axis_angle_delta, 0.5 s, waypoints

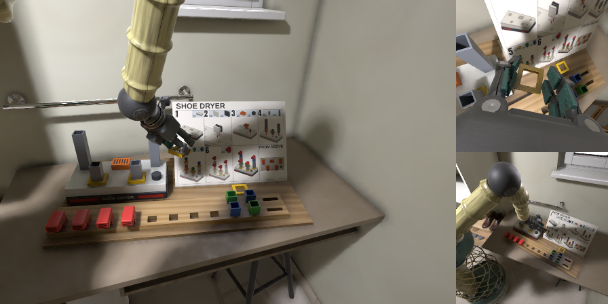R 738 -207 216, 64 -12 -76, -18 -98 0, 53. Camera 72 -561 633, 83 24 -51, 32 -95 6

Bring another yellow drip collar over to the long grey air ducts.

position: -3.7 19.8 3.4; rotation: 0.02 0.00 1.00 26.8; gripper: 4.7
